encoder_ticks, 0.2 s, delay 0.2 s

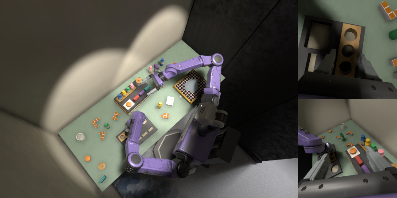R joints 132 72 60 126 110 33 -15, 498 -117 259, 48 75 -45, 80 -58 -11, 94. L joints 116 27 55 110 57 102 114, 478 174 39, 17 44 -88, 93 -36 0, 58. Torso joints 705. Base. Camera 264 386 1444, 14 -34 -93, -87 -48 5
3554,2868,2729,3481,3297,2426,1878,94,3368,2357,2669,3294,2696,3210,3341,58,705,0,0,2048

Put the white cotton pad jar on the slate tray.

3554,2866,2729,3480,3297,2426,1879,94,3459,2398,2667,3292,2717,3216,3183,58,705,0,0,2048
